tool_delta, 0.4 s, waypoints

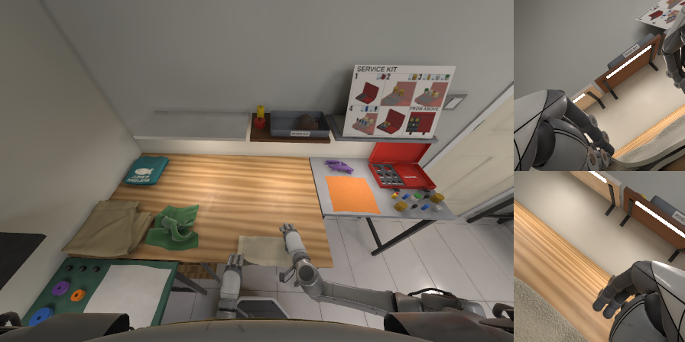R 128 798 299, -8 89 46, -15 -46 87, 57, tips 13 14 134, 25 87 135, 7 87 135, -11 87 131. L -73 798 208, 7 57 82, -5 82 -57, 0, tips 19 -53 133, 27 -61 136, 6 -50 131, -11 -62 133. Base. Head 0 48. Camera 837, 0 74 67, 100 0 0

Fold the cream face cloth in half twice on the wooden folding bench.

R500505490500500500501t500500500i500500500r500500500 L500499497497500500544t494532502i498480499m501469505r500481498 B500500500
